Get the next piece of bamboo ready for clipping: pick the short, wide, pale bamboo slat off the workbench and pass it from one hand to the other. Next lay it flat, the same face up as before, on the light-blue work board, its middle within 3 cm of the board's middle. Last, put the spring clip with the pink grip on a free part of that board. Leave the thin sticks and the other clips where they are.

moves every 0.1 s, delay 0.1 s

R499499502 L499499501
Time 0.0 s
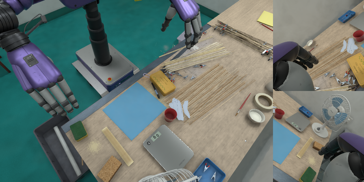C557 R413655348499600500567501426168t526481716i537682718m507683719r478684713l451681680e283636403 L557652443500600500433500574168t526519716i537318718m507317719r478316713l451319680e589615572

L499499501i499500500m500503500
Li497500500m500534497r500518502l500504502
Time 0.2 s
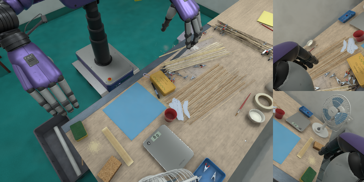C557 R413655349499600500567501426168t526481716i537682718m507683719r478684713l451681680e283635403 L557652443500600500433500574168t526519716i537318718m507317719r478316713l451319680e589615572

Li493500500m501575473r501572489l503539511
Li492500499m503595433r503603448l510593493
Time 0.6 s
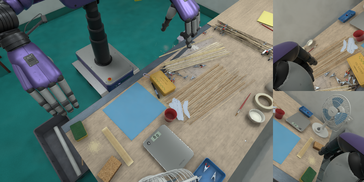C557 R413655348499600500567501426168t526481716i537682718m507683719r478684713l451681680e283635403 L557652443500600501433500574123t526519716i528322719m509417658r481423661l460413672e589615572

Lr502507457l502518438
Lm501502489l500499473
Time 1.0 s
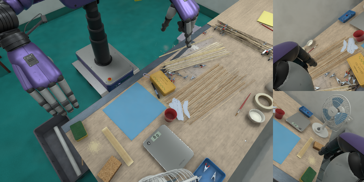C557 R413655348499600500567501426168t526481716i537682718m507683719r478684713l451681680e283635403 L557652443500600500433500574119t526519716i527323719m511424632r483430617l462432607e589615572

Ll501499497
hold
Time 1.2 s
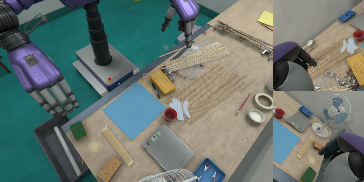C557 R413655349499600500567501426168t526481716i537682718m507683719r478684713l451681680e283635403 L557652443500600500433500574119t526519716i527323719m511424630r483430616l462432606e589615572

hold
hold
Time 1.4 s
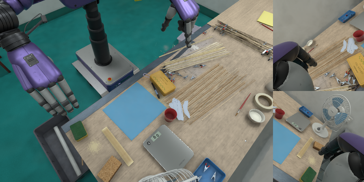C557 R413655348499600500567501426168t526481716i537682718m507683719r478684713l451681680e283635403 L557652443500600500433500574119t526519716i527323719m511424630r483430616l463431604e589615572

hold
hold
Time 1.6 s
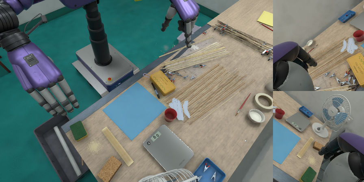C557 R413655348499600500567501426168t526481716i537682718m507683719r478684713l451681680e283635403 L557652443500600500433500574119t526519716i527323719m511424630r483430615l463431604e589615572

hold
R504502497500504500500t500508501i500492501m500492500r500492500l500494503 L495501495499502501500t500492501i500509500
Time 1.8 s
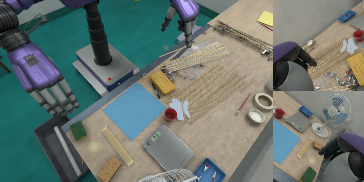C557 R413655348499600500567501426168t526481716i537682718m507683719r478684713l451681680e283635403 L557652443500600500433500574119t526519716i527323719m511424630r483430615l463431604e589615572

R509505493500509499500t500511501i500488501m500488500r500488500l500491505 L491503488499503502500t500489501i500512500
R514509490501512499500t500512501i500486500m500488500r500488500l500493504 L488506483499504503500t500486501i500512500
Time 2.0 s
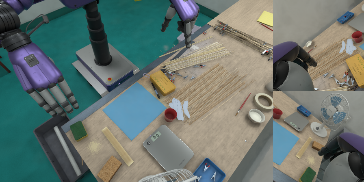C557 R415656347500600500562500422160t526489717i537674720m507676719r478676713l451675683e287637402 L555653440498600500435499576107t527511717i527332720m511424630r483430615l463431604e588616571

R516510488501514499500t500513500i500489500m500488500r500488500l500496502 L485507481498505503500t500487500i500511499
R518510488500516499500t500513500i500488500m500488500r500488500l501491504 L484507480497506503500t500487500i500513500
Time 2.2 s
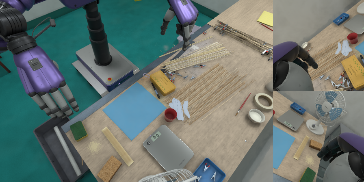C557 R418658344501600502553501415146t526496718i537666719m507669719r478670713l451671685e293641399 L552655436496600500438498578096t527503718i527337719m511424630r483430615l463431604e586618568

R520510489499517499500t500512500i500487500m500488500r500488500l501489505 L483507477496506504500t500487500i500513500
R520512488499517500500t500513500i500488500m500488500r500488500l500489504 L483508475496506505500t500487500i500514500e492514488
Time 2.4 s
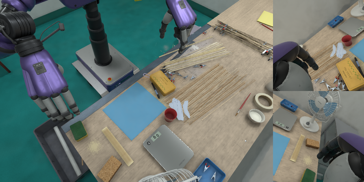C557 R423661341502600502540501408129t526505718i537658719m507661719r478661713l452664688e301644397 L548657431493600499442497581083t527495717i527347719m511424630r483430615l463431604e585620565

R520512487499516500500t500512500i500488500m500488500r500488500l500489503 L482508474495507505500t500488500i500513500
R521512487499516499500t500511500i500488500m500488500r500488500l500489501 L481508474495507504500t500489500i500513500
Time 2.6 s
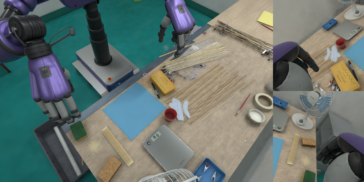C557 R427664337503600503528502404113t526513718i537651719m507653719r478653713l452656691e309647395 L544659424489599498447496585071t527487718i527355719m511424630r483430615l463431604e583621562

R520512488499516499500t500510500i500488500m500488500r500488500l500487500 L481508474495506504500t500489500i500512500
R519513488499516499500t500510500i500488500m500488500r500488500l500489500 L481509474495506505500t500489500i500512496
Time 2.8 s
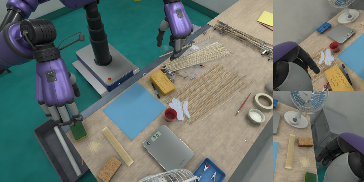C557 R432666334504600503515502401100t526518718i537642719m507646719r478646713l452648691e317649393 L539661418485599497452495588061t527480718i527363719m511424630r483430615l463431604e580624559

R519513488499517499500t500510500i500488500m500488500r500488500l500488500 L482509474495506505500t500490500i500512490
R520513489499517499500t500509500i500488500m500488500r500488500l500487500 L482509475494506505500t500490500i502512482e488516486
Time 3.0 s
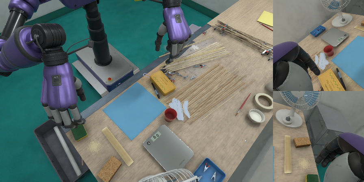C557 R436670331506600503501503400086t526525718i537635719m507638719r478638713l452641691e325652392 L535663412481598497457494590049t527474718i527372715m511424630r483430615l463431604e577626555

R520513489499516500500t500509500i500488500m500488500r500488500l500488500 L481509474494506505500t500490494i502509483e488516487
R518515489499516500500t500509500i500488500m500488500r500488500l500488500 L482508474494506504500t500490488i501503491
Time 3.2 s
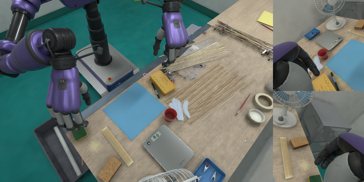C557 R440672328506600503488503401073t526530718i537627719m507630719r478630713l452632691e334653392 L531666406477597496463495593039t527467717i529380701m511424630r483430615l463431604e575628552

R518516488499517499500t500510500i500488500m500488500r500488500l500488500 L482509474494506504500t501491484i500501497
R518516489499517499500t500510500i500488500m500488500r500488500l500488500 L482509474495505505500t501492483i500501499
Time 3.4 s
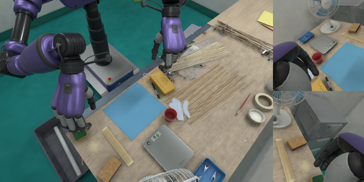C557 R444676325508600503474504403059t527536718i537619720m507622719r478623713l452624691e342655392 L526668400473596496468496595032t528460706i529380699m511424630r483430615l463431604e572630549

R518515490499517499500t500510500i500495500m500488500r500488500l500495500e543503503 L481509474495505505500t501496491i500501499
R518516490498517500500t500511500i500494500m500495500r500495500l500495500e541499503 L481509474494505504500t501497495
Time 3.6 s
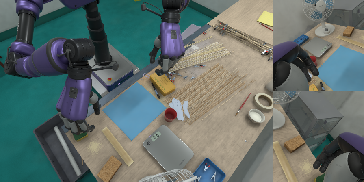C557 R449680322509600502461506408046t527542718i537613720m507615719r478615713l452618691e350655392 L522670394469595496474495596027t528456697i529381698m511424630r483430615l463431604e567632545

R517517490498516499500t500511500m500495500r500496500l500496500e537493501 L482509474494505504500t500499504i500503499m500500499r500500499l500500499
R516519491499516499500t500502499m500499499e533488500 L482509474495505505500t500501503i500500499m500499500r499500500l500501500
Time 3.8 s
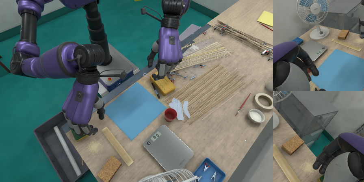C557 R453684320509600501450506414037t527549718i537611720m507612719r478613713l452616691e357654392 L517672388465594496479497598027t529456697i529382698m511424630r483430615l463431604e563634541

R514519490499517499500t500508498i500493499m500495499e533485500 L482508474495505504500t500499500i500501499m500499500l501500500
R513519491499517499500t500501500i500499500m500499500e534487502 L483508476495504504500i500499500m500500501r500500501l501500501
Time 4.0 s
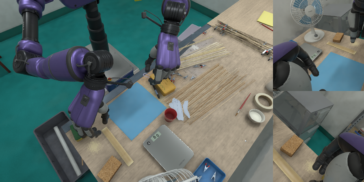C557 R456689317510600500438506422033t527551717i537609719m507610719r478611713l452614691e363650392 L513674382461592497485497599028t528456699i529382697m511423630r482430615l463432604e558635536

R512519493499515498500t500509499i500496499m500498500e535492504 L485507479495503503500t501498496
R510521495499512498500t499498501i500504500m500501500e531499507 L487506482495502502500t500499498
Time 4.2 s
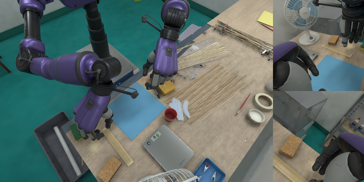C557 R459693315510599499429507430028t527554717i537607719m507609719r478611713l452614691e369648392 L510676377458591497490498599026t529454697i529381697m511424630r483430616l463432605e553636532

R507522496499508499500t499500500m500501500 L488504485495502502500e483502487
R504522497t500498501 L490504488496501502500e487497489
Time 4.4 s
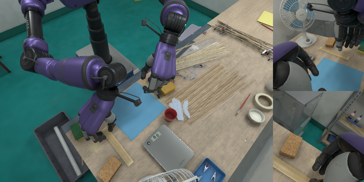C557 R461698314511599499424508436029t526554717i537609719m507609719r478611713l452614691e373649393 L507677373456590497493500600026t529454696i529381697m511424630r483430616l463432605e550636530

R503519499 L494503492497500501500e488498490
R501511501 L497499496e491500493
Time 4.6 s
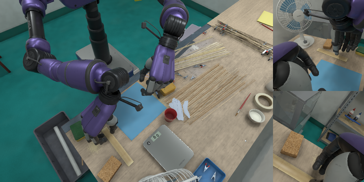C557 R462703313511599499424507436030t526554717i537610719m507610719r478611713l452614691e374650394 L505679371455589497494501600025t529454696i529381697m511424630r483430616l463432605e548634528

L499498500498499500500e493501495
hold
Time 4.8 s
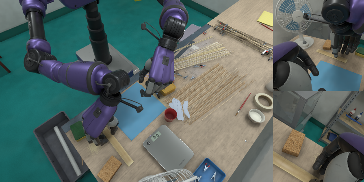C557 R462704313511599498424507436030t526554718i537610719m507610719r478611713l452614691e373651394 L505679370455589496494502600025t529454696i529381697m511424630r483430616l463432605e548634528

hold
hold
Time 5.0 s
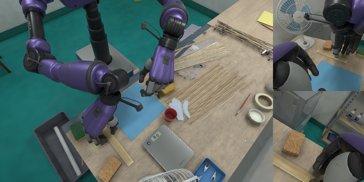C557 R462704313511599498424507435030t526554718i537610719m507610719r478611713l452614691e373651394 L505678371455589495494502600025t529454696i529381697m511424630r483430616l463432605e549634529

hold
L499497502
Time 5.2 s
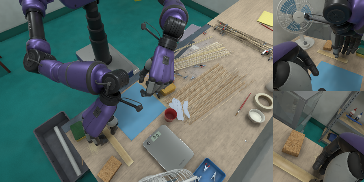C557 R462704313511599498424507435030t526554718i537610719m507610719r478611713l452614691e373651394 L505679370455589495493503600025t529454696i529381697m511424630r483430616l463432605e549635529

R499498502 L498496503
hold
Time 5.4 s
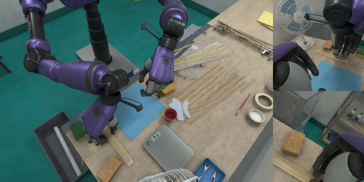C557 R462704313511599498424507435030t526554718i537610719m507610719r478611713l452614691e373651394 L505678371455589495493503600025t529454696i529381697m511424630r483430616l463432605e550635529

hold
hold
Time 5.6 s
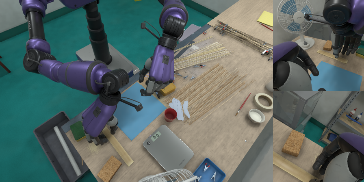C557 R462704313511599498424507435030t526554718i537610719m507610719r478611713l452614691e373651394 L505678371455589495493503600025t529454696i529381697m511424630r483430616l463432605e550635529

R500506502
R501513503 L499498501
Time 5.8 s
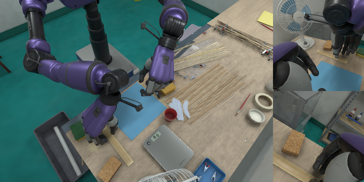C557 R462705313511599498424507435030t526554718i537610719m507610719r478611713l452614691e373652394 L505678371455589495493503600025t529454696i529381697m511424630r483430616l463432605e549635529

R500516502
R499514501
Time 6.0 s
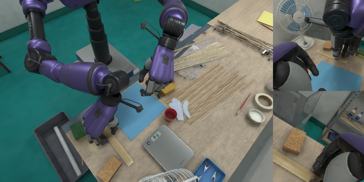C557 R462709314511599498424507436030t526554718i537610719m507610719r478611713l452614691e373654395 L505678371455589495493503600025t529454696i529381697m511424630r483430616l463432605e549635529

R499510501
R500507502
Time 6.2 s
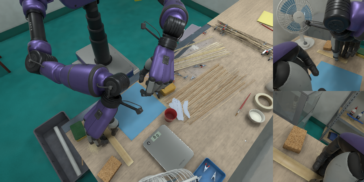C557 R462710313511599498424507435029t526554718i537610719m507609718r478611713l452614691e373654395 L505678371455589495493503600025t529454696i529381697m511424630r483430616l463432605e549635529

Rm500502502
R500507502i500500501
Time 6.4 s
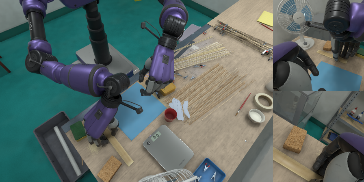C557 R462711313510599497424506435029t526554718i537610719m507608717r478611713l452614691e373655395 L505678371455589495493503600025t529454696i529381697m511424630r483430616l463432605e549635529

Rm500503503
hold
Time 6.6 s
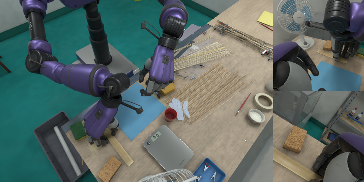C557 R462710313510599497424506435029t526554718i537609719m507608718r478611713l452614691e373655395 L505678371455589495493503600025t529454696i529381697m511424630r483430616l463432605e549635529

Rm500504503
R500504502i500501500
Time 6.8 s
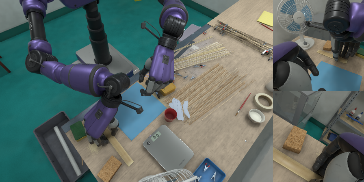C557 R462710313510599497424506435029t526554718i537609719m507608718r478611713l452614691e373655395 L505678371455589495493503600025t529454696i529381697m511424630r483430616l463432605e549635529

R500501502t500504500i500496500m500500502r500496500l500496500
R500501502t500505500i500494500m500497501r500495500l500495500
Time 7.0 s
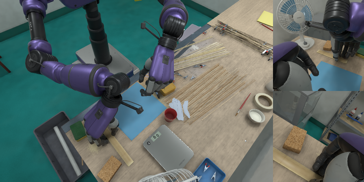C557 R462710313510599498424506435028t527555718i537609720m507608719r478610713l452614691e374654395 L505678371455589495493503600025t529454696i529381697m511424630r483430616l463432605e549635529

Rt500505500r500495500l500495500
Rt500504500i500494500m500496500r500495500l500495500
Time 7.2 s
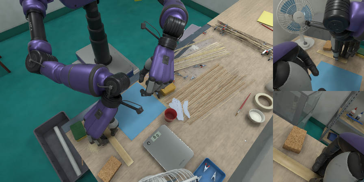C557 R462710313510599498424506435021t527558718i537604720m507606719r478606713l452610691e373654395 L505678371455589495493503600025t529454696i529381697m511424630r483430616l463432605e549635529

Rt500504500i500494500m500496501r500495500l500495500
Rt500504500i500494500r500495500l500495500
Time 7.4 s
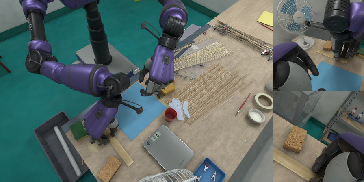C557 R462710313510599498424507435017t527560718i537601720m507604719r478603713l451606691e373655395 L505678371455589495493503600025t529454696i529381697m511424630r483430616l463432605e549635529

Rt500505500i500500499m500501501r500495500l500495500
Rt499505500r500495500l500495500
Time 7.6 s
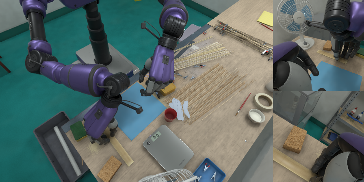C557 R462710313511599498424507435013t527562718i537599720m507602719r478600713l451603691e373654395 L505678371455589495493503600025t529454696i529381697m511424630r483430616l463432605e549635529

Rt500508497i500494498m500498499r500495500l500495500
Rt501517494i499487497m500494498r500497499
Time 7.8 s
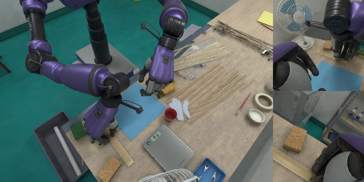C557 R462710314511599498424507435012t527564718i537600719m507603719r478599714l451600691e373655395 L505678371455589495493503600025t529454696i529381697m511424630r483430616l463432605e549635529

Rt502525490i499484495m500492497r501495498
Rr501495498
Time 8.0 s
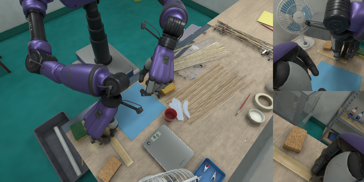C557 R462710313511599498424507435009t527563717i536595719m507601718r478598713l451599691e373655395 L505678371455589495493503600025t529454696i529381697m511424630r483430616l463432605e549635529

hold
Rr500496498
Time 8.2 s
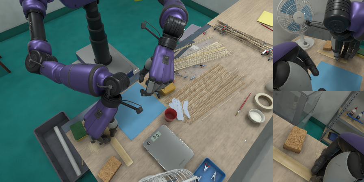C557 R462710313511599498424507435009t527563717i536595718m507601718r478598713l451599691e373655395 L505678371455589495493503600025t529454696i529381697m511424630r483430616l463432605e549635529

hold
R499500501
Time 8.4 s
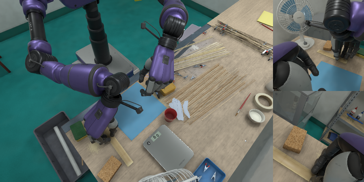C557 R462710313511599498424507436009t527563717i536595718m507601718r478598713l451599691e373655395 L505678371455589495493503600025t529454696i529381697m511424630r483430616l463432605e549635529

R499494502
R499486502
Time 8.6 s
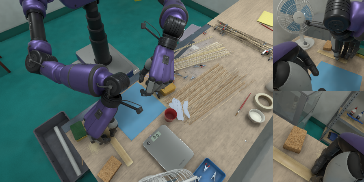C557 R462710314511599498424507436009t527564717i536596719m507601718r478599713l451599691e373654395 L505678371455589495493503600025t529454696i529381697m511424630r483430616l463432605e549635529

R500476501500499500500
R500469502500496500500e508484497
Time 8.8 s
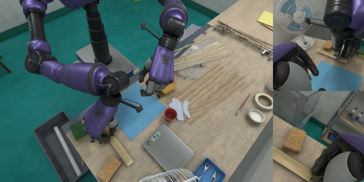C557 R462705314511599498424507435009t527564717i536596719m507601718r478599713l451599691e373653394 L505678371455589495493502600025t529454696i529381697m511424630r483430616l463432605e549635529

R498468507500491500500e498486495
R497469514500486500500e490492495
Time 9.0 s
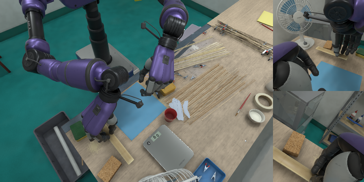C557 R462698315511599498429506430009t527564717i536596719m507601718r478599713l451599691e370650393 L505678371455589495493502600025t529454696i529381697m511424630r483430616l463432605e549634529

R497474523500484500500e485498496
R496481531500484500500e483502497 L499499502
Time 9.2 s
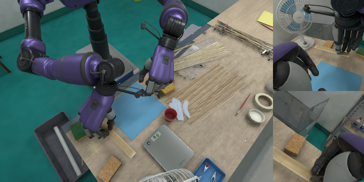C557 R461692320511599498438505422009t527564717i536596719m507601718r478599713l451599691e364649391 L505678371455589495494502600025t529454696i529381697m511424630r483430616l463432605e549634529

R496489535501484500500 L497500501
R495494536502483500500 L494502501e492498494
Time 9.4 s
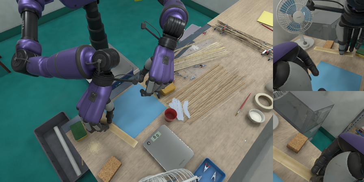C557 R461689327511599497448503414009t527564717i536596719m507601718r478599713l451599691e357650391 L505678371455589495494502600025t529454696i529381697m511424630r483430616l463432605e549635528

R495496537503483501500 L490505501e493496494
R495496537503484501500 L489505501e493497494
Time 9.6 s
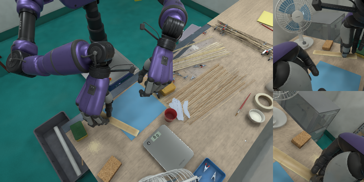C557 R460688335511599498460503408009t527564717i536596719m507601718r478599713l451599691e350652391 L502680371455589495494502600025t529454696i529381697m511424630r483430616l463432605e549633528

R496498538503484501500 L487506501e493497494
R495499538502483501500 L486507500e493496494
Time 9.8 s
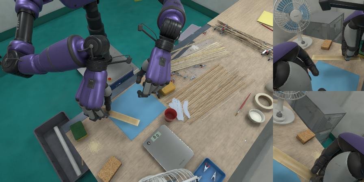C557 R459687344510599499472502404009t527564717i536596719m507601718r478599713l451599691e345652391 L500682370455589495494502600025t529454696i529381697m511424630r483430616l463432605e550632528

R495499537502484501500 L484508500e492495493
R495498536503485500500 L484508500e491495492
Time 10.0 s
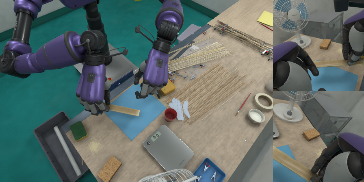C557 R458687352510600499485501401009t527564717i536596719m507601718r478599713l451599691e340653391 L496684370455589496494502600025t529454696i529381697m511424630r483430616l463432605e550630528

R496498532503486501500 L485507501e491498493
R496499528503487501500 L487506501e491500494
